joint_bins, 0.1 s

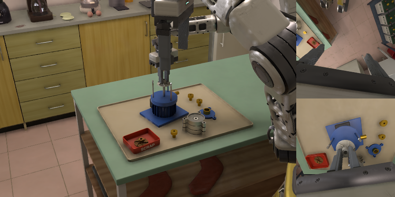R joints 106 43 -112 69 -75 84 55, 545 -314 177, 0 0 -100, -53 -85 0, 18. L joints -10 145 48 81 -34 115 -145, 320 245 530, 0 0 -100, 0 100 0, 110. Torso joints 439. Base. Camera 110 899 804, 34 -81 -49, -93 -37 -3

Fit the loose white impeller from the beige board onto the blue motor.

128 128 128 128 128 128 128 26 128 128 128 128 128 128 128 255 128 128 128 128
